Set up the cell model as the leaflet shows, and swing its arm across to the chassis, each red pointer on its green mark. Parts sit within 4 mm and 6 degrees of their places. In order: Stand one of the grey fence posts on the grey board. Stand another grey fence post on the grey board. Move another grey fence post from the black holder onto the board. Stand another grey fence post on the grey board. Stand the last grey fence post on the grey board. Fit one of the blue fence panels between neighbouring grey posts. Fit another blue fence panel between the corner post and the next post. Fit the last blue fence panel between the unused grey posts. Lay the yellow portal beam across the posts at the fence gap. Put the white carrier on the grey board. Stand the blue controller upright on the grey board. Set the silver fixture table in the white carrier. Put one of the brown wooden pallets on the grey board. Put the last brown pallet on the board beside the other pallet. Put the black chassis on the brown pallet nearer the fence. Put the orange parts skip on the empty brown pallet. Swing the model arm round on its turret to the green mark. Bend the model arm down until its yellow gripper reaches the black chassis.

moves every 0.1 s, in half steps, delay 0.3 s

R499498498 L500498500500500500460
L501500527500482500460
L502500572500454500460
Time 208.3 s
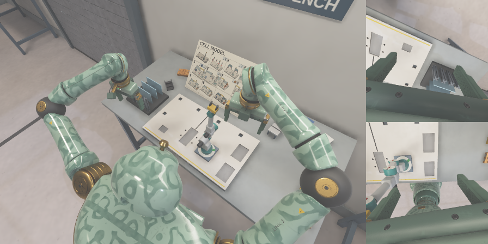C554 R540651351501600501587500451110e567613285 L429666395500600501413500549110e367635366

L503500602500436500466
L503500609501430502500
L503508604501430502500
L503520602503430500500
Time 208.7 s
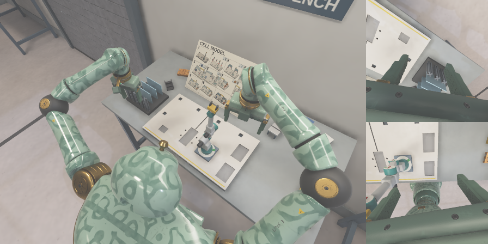C554 R540651351501600501587500451110e567613285 L430666405500600500404500528056e370634368

L503544589503430500500
R500500500 L502570567503430500500
L499590541504432502500
L498602517504432499500
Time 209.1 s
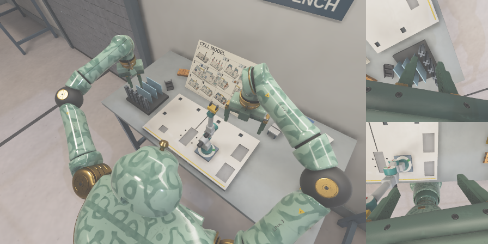C554 R540651351501600501587500451110e567613285 L431668426500600499402500482036e384631374

L498594504504446499500
L497570500503468500500
L499542498500486500500
L500518497
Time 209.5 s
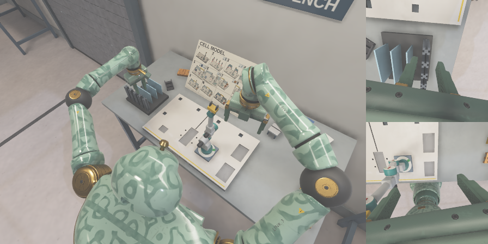C554 R540651351501600501587500451110e567613285 L431690436500600499428500431036e388638378

L500502497502500499500
L499498498
hold
L500518500500498500500
